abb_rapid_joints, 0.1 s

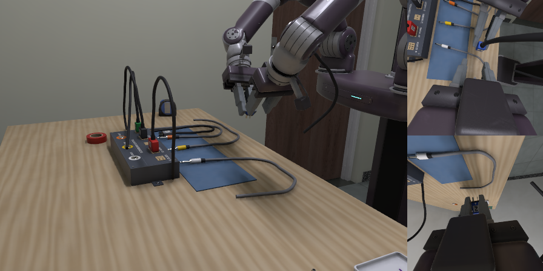R joints -18 32 30 71 58 46 59, 508 103 143, 3 65 -76, -99 -8 -11, 19. L joints 17 19 52 56 -136 -70 57, 508 177 167, 7 -66 -75, -99 -11 1, 36. Torso joints 679. Camera 839 951 366, -23 -92 -31, -97 24 1
T_ROB_R: MoveAbsJ [-18.3,32.4,30.2,71.2,57.8,45.9,59.4], vmax, fine, tool0;
T_ROB_R: g_MoveTo 18.8;
T_ROB_L: MoveAbsJ [17.4,18.7,51.9,56.0,-136.2,-69.9,57.4], vmax, fine, tool0;
T_ROB_L: g_MoveTo 36.3;
Set_torso [679.0];

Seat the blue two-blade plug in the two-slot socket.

T_ROB_R: MoveAbsJ [-19.1,33.1,28.7,71.9,57.9,47.1,67.7], vmax, fine, tool0;
T_ROB_R: g_MoveTo 0.3;
T_ROB_L: MoveAbsJ [19.5,22.5,51.2,53.6,-133.9,-76.6,49.9], vmax, fine, tool0;
